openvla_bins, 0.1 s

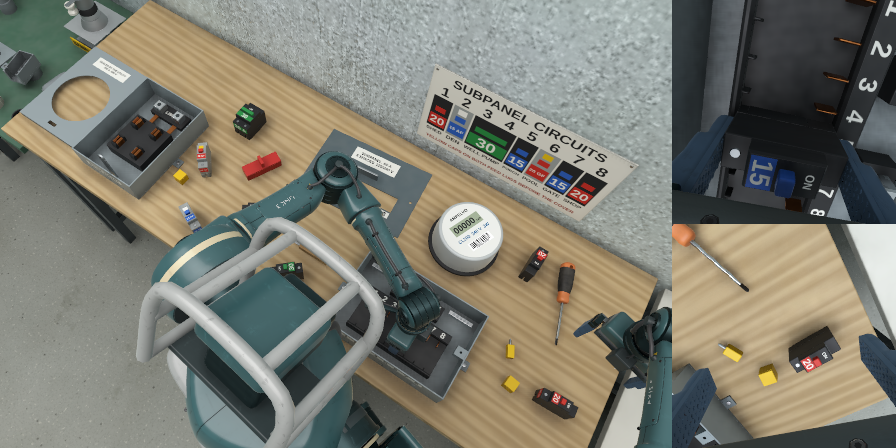R 506 249 943, -1 41 91, 62 71 -32, 110. L 149 240 1104, -1 42 91, 56 -75 36, 75. Base. Camera 1977, 1 -42 -91

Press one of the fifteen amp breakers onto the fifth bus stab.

128 128 128 128 128 128 255 128 126 125 128 128 128 152 128 128 128
